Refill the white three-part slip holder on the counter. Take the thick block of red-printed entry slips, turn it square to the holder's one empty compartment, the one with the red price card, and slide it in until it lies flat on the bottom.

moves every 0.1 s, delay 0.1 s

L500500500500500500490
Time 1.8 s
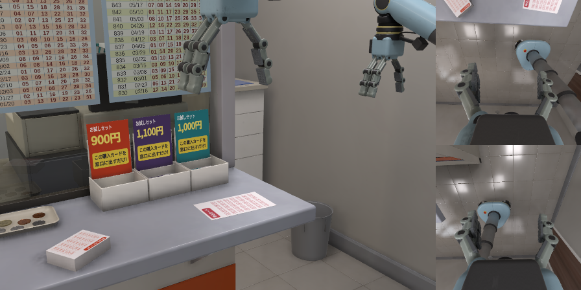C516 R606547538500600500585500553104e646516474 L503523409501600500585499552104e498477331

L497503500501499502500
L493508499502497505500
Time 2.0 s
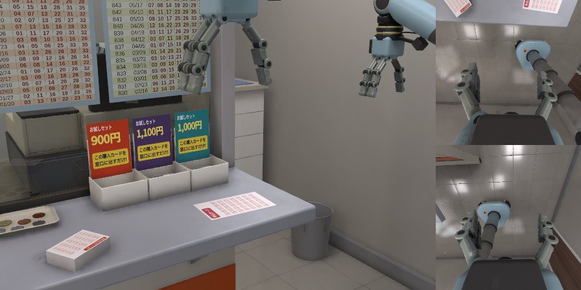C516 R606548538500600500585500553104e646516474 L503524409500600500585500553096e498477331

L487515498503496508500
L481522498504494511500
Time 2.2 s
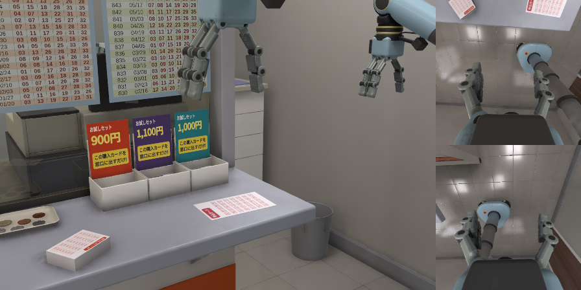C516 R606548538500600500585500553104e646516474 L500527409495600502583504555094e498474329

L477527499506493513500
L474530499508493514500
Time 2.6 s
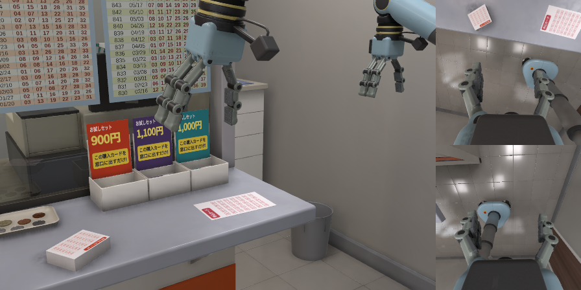C516 R606548538500600500585500553104e646516474 L491537409478597509577512563094e500473325

L474531499512493512500
L475530498513492511500
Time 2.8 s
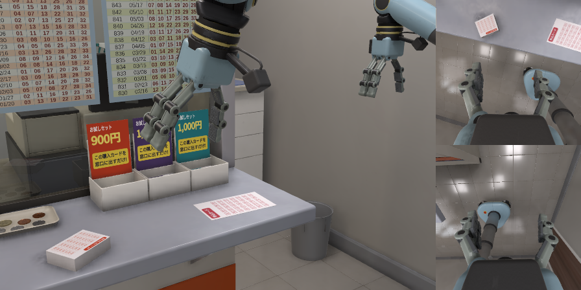C516 R606548538500600500585500553104e646516474 L486544409469594514572513568094e503476323

L476528498513492510500
L476527499513491509500
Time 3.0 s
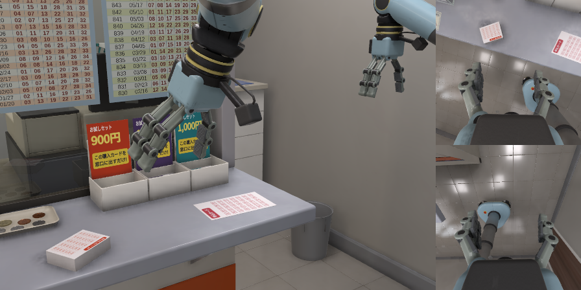C516 R606548538500600500585500553104e646516474 L479552408460589522566511574094e508481319

L477526499513491509500
L478526498513491509500
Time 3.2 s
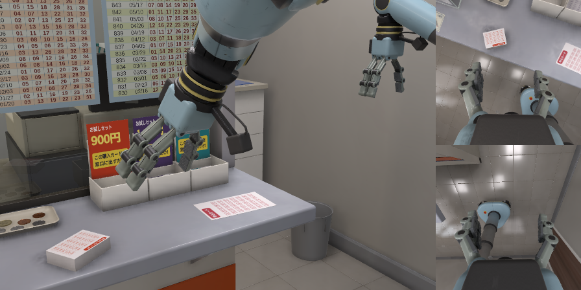C516 R606548538500600500585500553104e646516474 L474557408453584527560508579094e514487317

L478527498513491509500
L476528498513491510500
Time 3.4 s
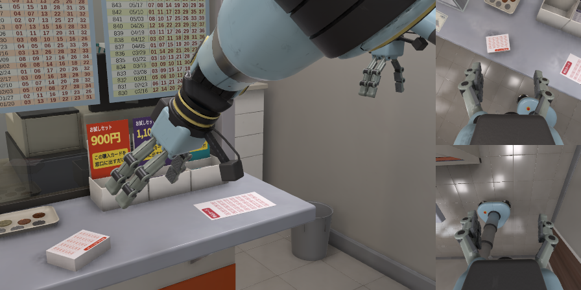C516 R606548538500600500585500553104e646516474 L469563408446578531555505583094e521494317

L477528498511492510500
L478527498509494510500
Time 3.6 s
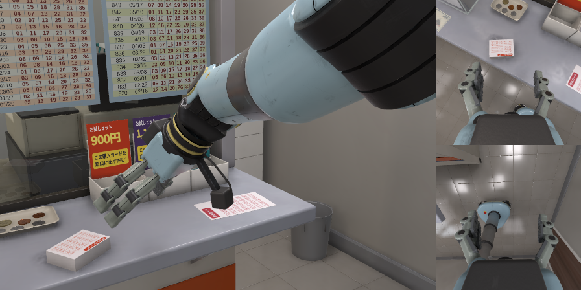C516 R606548538500600500585500553104e646516474 L464569407439572534550501587094e527501318

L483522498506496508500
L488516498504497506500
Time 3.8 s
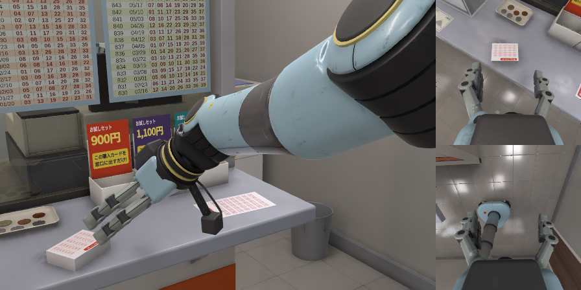C516 R606548538500600500585500553104e646516474 L461573407435567535548500588094e530505320

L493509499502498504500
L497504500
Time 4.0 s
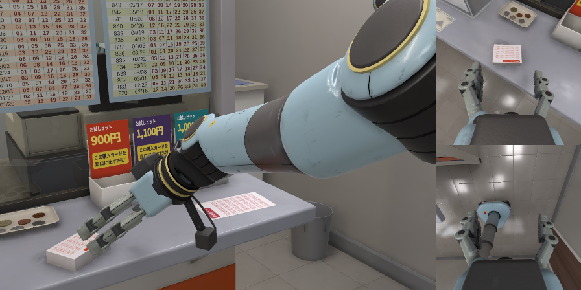C516 R606548538500600500585500553104e646516474 L458576407431563535546500589094e534509323

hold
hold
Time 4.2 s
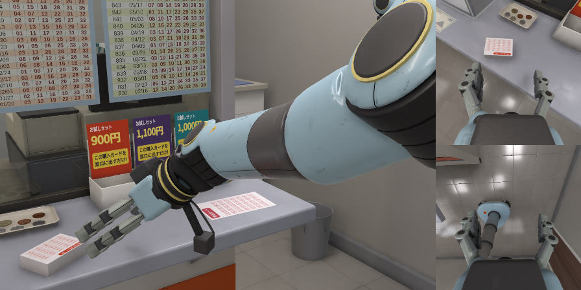C516 R606548538500600500585500553104e646516474 L458576407431563535546500589094e534509323

hold
L492499496
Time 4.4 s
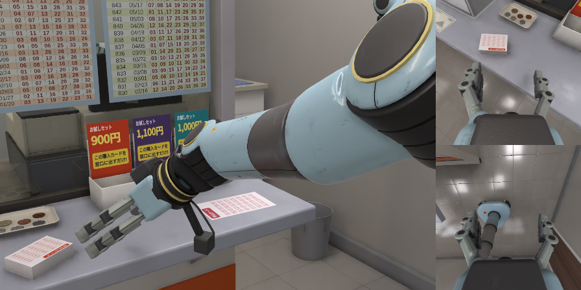C516 R606548538500600500585500553104e646516474 L458576407431563535546500589094e534509323

L484499493
L476499489
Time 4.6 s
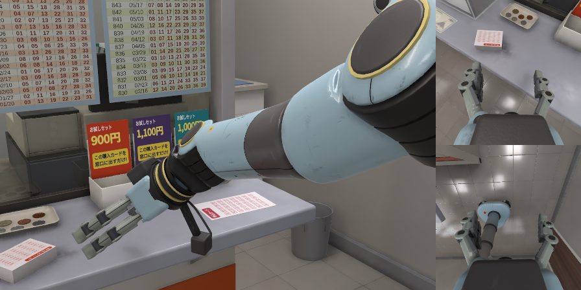C516 R606548538500600500585500553104e646516474 L455576405431563535546500589094e532508323

L473499487500501500500
L475498489
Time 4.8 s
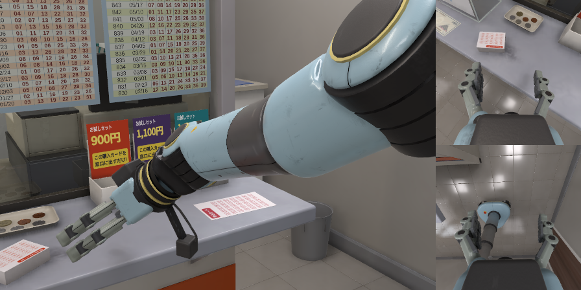C516 R606548538500600500585500553104e646516474 L451576404431563535546500589094e530507323

L482498492
L491498496
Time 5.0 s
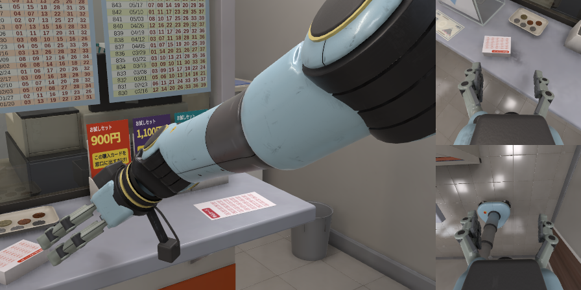C516 R606548538500600500585500553104e646516474 L446576401431563536547500588094e527504322

L498499498
hold
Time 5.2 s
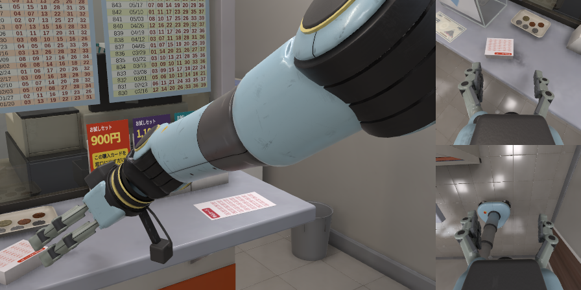C516 R606548538500600500585500553104e646516474 L444576401431563536546500589094e525503323

hold
L490499500501500501500
L478500500502500502500
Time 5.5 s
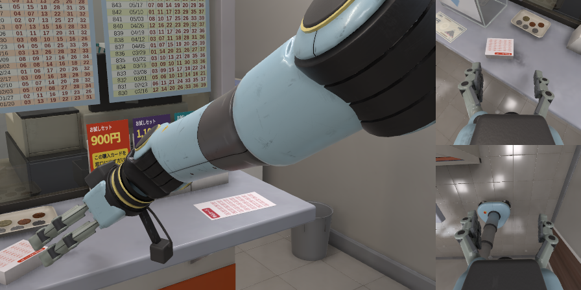C516 R606548538500600500585500553104e646516474 L444576401431563536546500589094e525503322

L467502500502501504500
L464506500501501504500
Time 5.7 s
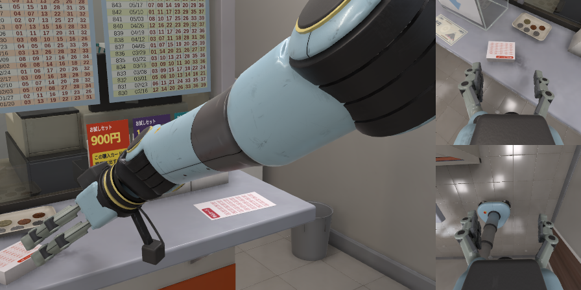C516 R606548538500600500585500553104e646516474 L438576401430561537547499588094e523505326

L469512502501500503500
L478518504501500502500
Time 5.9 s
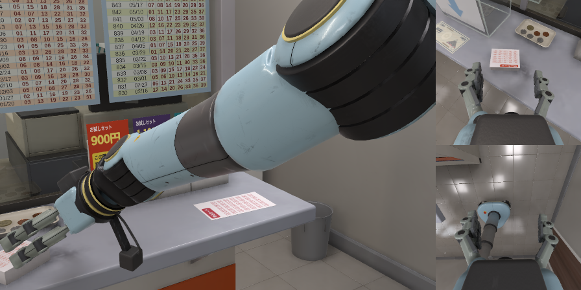C516 R606548538500600500585500553104e646516474 L432577401429559538547500588094e523506329

L487519505
L493516504
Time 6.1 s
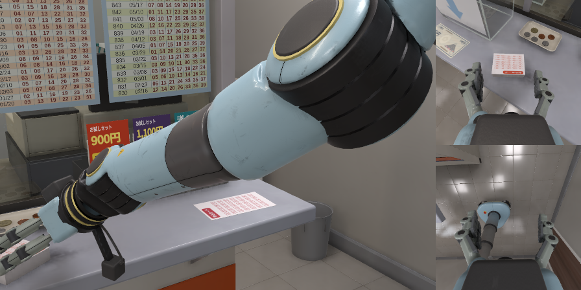C516 R606548538500600500585500553104e646516474 L427581402428557539548500588094e522511337

L496511503
L498507501
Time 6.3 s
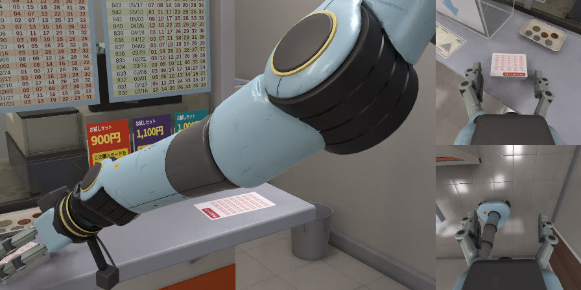C516 R606548538500600500585500553104e646516474 L425584403428557539548500588094e522512340

L499504500
hold
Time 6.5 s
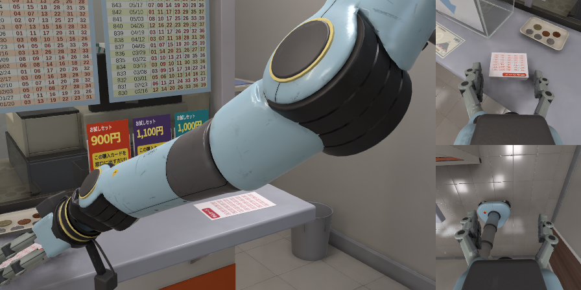C516 R606548538500600500585500553104e646516474 L425586403428557539548500588094e522513342

hold
hold
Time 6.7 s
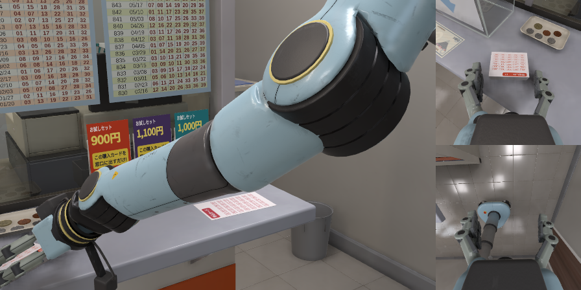C516 R606548538500600500585500553104e646516474 L425586403428557539547500588094e522513342

L500499500500500500460
L500499500500500500460
L500499500500500500460
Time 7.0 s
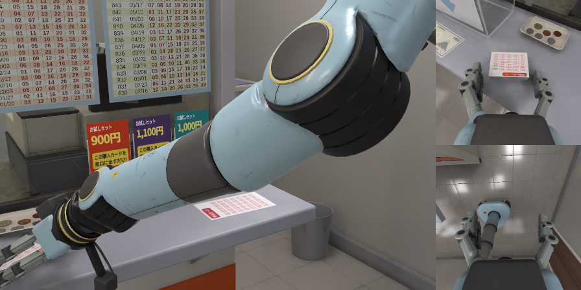C516 R606548538500600500585500553104e646516474 L425586403428557539547500588093e522513342

L501500500500500500460
L501500500500500500490
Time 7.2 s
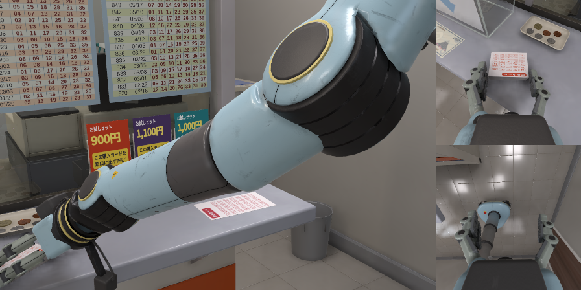C516 R606548538500600500585500553104e646516474 L425586403428557539547500588077e522513342

L501500500500500500490
L501496500500500500490
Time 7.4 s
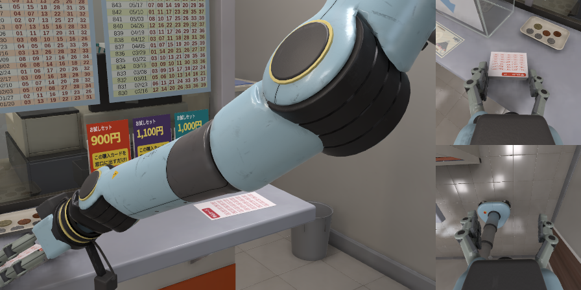C516 R606548538500600500585500553104e646516474 L425586403428557539547500588077e522513342

L501489501
L502480505499501500500
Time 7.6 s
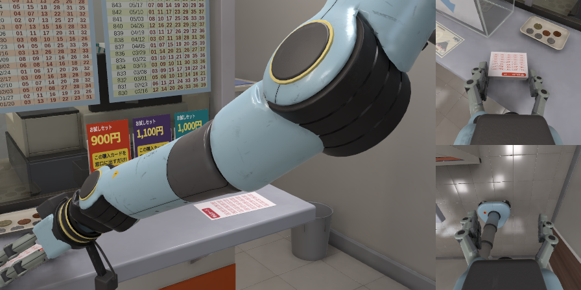C516 R606548538500600500585500553104e646516474 L425586403428558539547500588077e522513341

L507473512498503498500
L513470521496506496500
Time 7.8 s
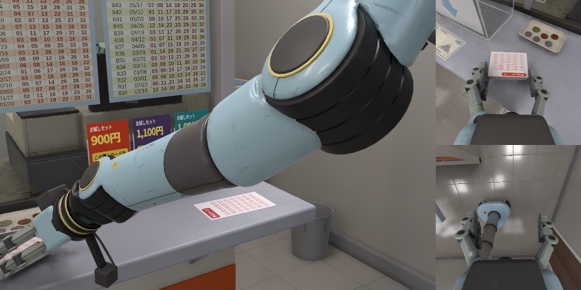C516 R606548538500600500585500553104e646516474 L426581404429558539548501588077e521510337

L519471531494508493500
L522475539492510492500
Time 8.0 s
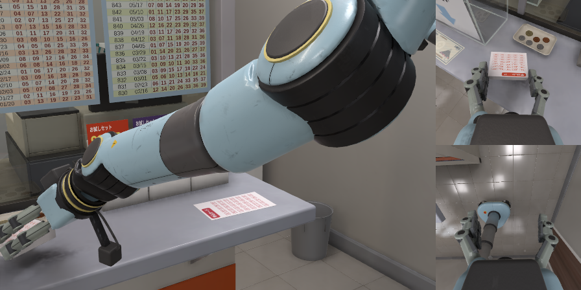C516 R606548538500600500585500553104e646516474 L428576408431561540551501586077e520508336

L524479543492511491500
L524483544492511491500
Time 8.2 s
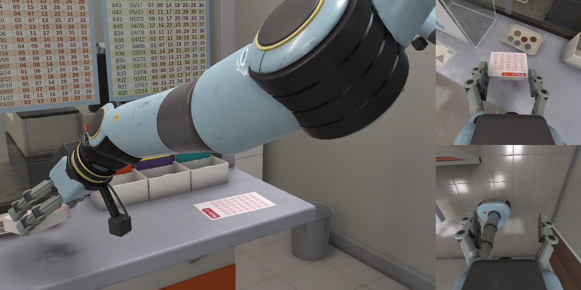C516 R606548538500600500585500553104e646516474 L432571415437567540556503583077e519507336

L524486546492511491500
L524489547492511491500
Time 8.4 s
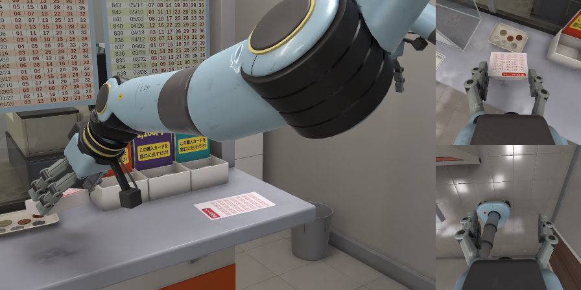C516 R606548538500600500585500553104e645516474 L437567424445573540563504578077e518509340

L522491548492510490500
L520493549492510491500
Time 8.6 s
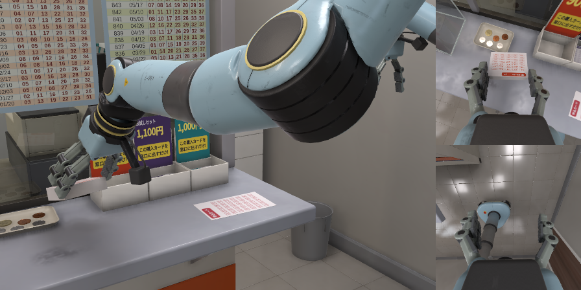C516 R606548538500600500585500553104e645516474 L443565436455580540570504571077e518513353

L518494550492510491500
L515496547492510492500
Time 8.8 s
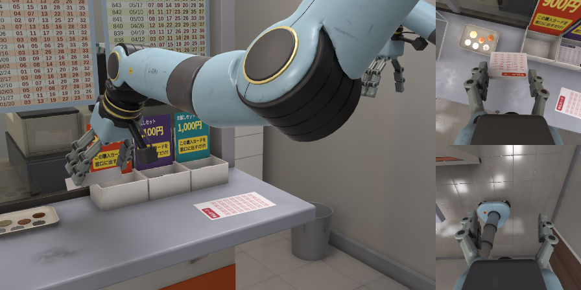C516 R606548538500600500585499553104e645516474 L446564444461584538574504567077e518514359

L510498544493509492500
L505500537494507493500
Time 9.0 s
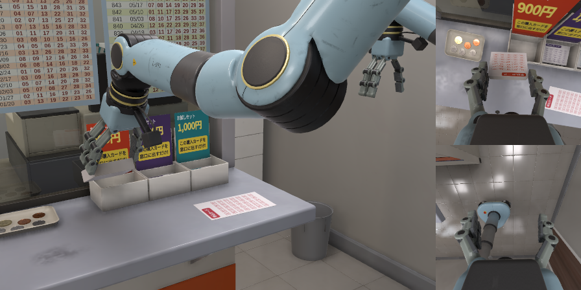C516 R606548538500600500585499553104e645516474 L449563454469588536579503561076e518515372

L501500530495506495500
L499500520496504497500
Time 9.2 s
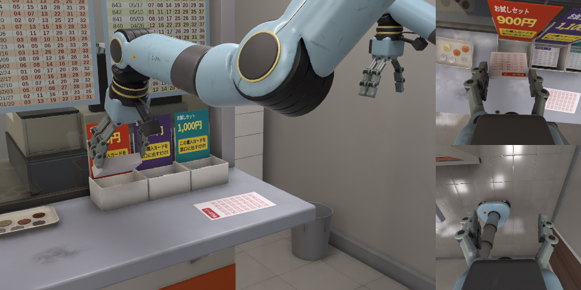C516 R606548538500600500585500553104e646516474 L451563464478592533583501555076e517512388

R501499499 L498500512498503498500
L498499505
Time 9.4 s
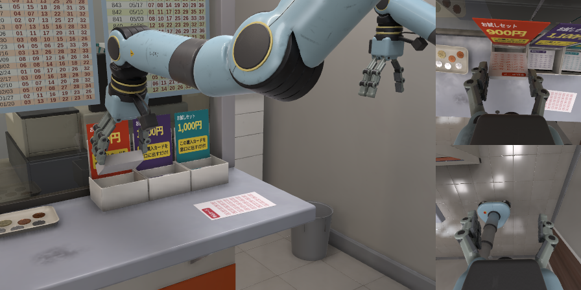C516 R606548538500600500585500553104e646516474 L450563467480593531585500553076e517510391

L499499502
hold
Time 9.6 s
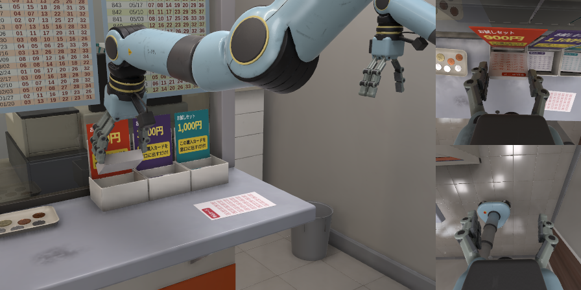C516 R606547538500600500585500553104e646517474 L450563468481593531585500552077e516509394

hold
hold
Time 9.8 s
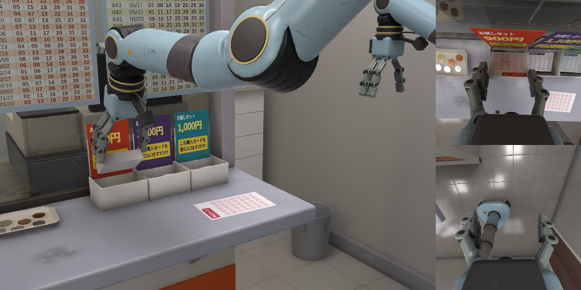C516 R606547538500600500585500553104e646517474 L450563469481593531585500552077e516509394

L498503501
L496508502499499499500
L496514503496499498500
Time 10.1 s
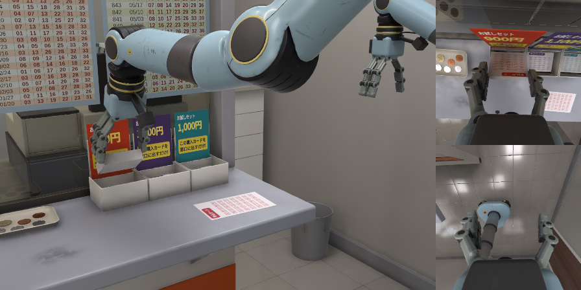C516 R607547538500600500585500553104e646517474 L449565469481593531585500552076e515508395

L497518503493500496500
L498518502492500496500
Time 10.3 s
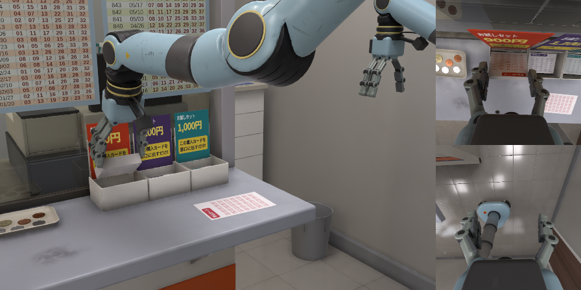C516 R606547538500600500585500553104e646517474 L448567469482594529585500553076e515507398

L499515502493500496500
L500512501495500498500
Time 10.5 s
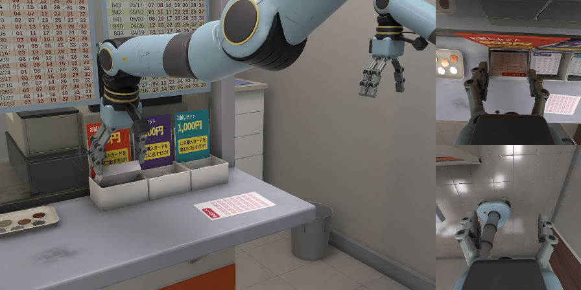C516 R606547538500600500585500553104e646517474 L448571470486596523585500553076e514502404

L500508500
L501505500
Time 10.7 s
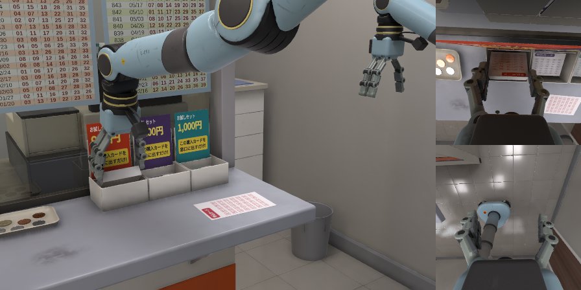C516 R606547538500600500585500553104e646517474 L447575470488597519585500553076e512496409

L501503500500500500500
hold
